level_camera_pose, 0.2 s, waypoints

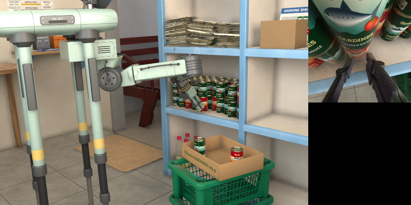R 236 480 1900, 50 82 29, 50 0 -87, 30. Base. Camera 984, -1 23 97, 100 5 0
R559620725550582529550500413030 B500500500

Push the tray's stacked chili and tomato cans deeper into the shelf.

hold
